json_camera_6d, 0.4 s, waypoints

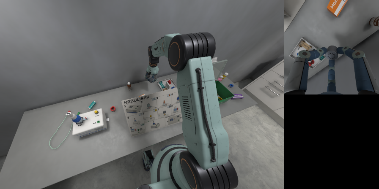R 81 -129 807, 1 57 82, -57 -67 47, 30, tips 0 -22 146, 20 12 146, -20 12 146. Base. Camera 731, 0 -57 -82
{"arm": {"position": [0.081, -0.129, 0.807], "rotation": [-0.820, 0.473, -0.323, -0.573, -0.672, 0.469], "gripper": 0.030, "thumb": [0.000, -0.022, 0.146], "index": [0.020, 0.012, 0.146], "middle": [-0.020, 0.012, 0.146]}, "base": [0.000, 0.000, 0.000]}

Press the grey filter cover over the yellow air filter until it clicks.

{"arm": {"position": [0.080, -0.129, 0.807], "rotation": [-0.820, 0.473, -0.322, -0.573, -0.672, 0.470], "gripper": 0.015, "thumb": [0.000, -0.012, 0.142], "index": [0.008, 0.005, 0.141], "middle": [-0.007, 0.004, 0.140]}, "base": [-0.009, 0.068, 0.000]}
